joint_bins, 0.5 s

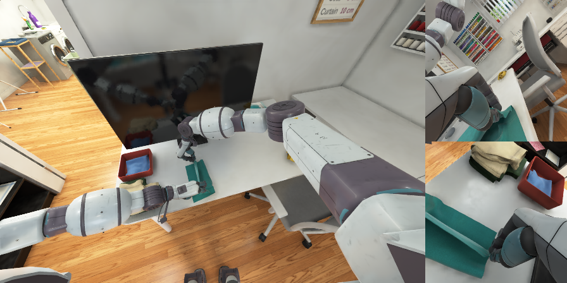R joints 80 13 -106 73 87 -58 -38, 633 75 337, 7 -43 -90, -16 89 -43, 0, tips 21 52 154, 30 64 155, 10 59 154. L joints 44 56 -89 113 33 6 -1, 420 24 337, 31 -48 -82, -15 83 -54, 0, tips 17 -52 151, 27 -67 154, 6 -66 153. Torso joints 570. Base. Head -5 48. Camera 104 -7 1073, 67 -6 -74, -9 -100 0

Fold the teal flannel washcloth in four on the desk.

127 111 119 115 118 119 140 0 128 128 128 128 128 128 128 128 128 121 128 123 109 124 174 130 0 128 127 128 128 128 128 128 128 128 128 128 128 128 128 128
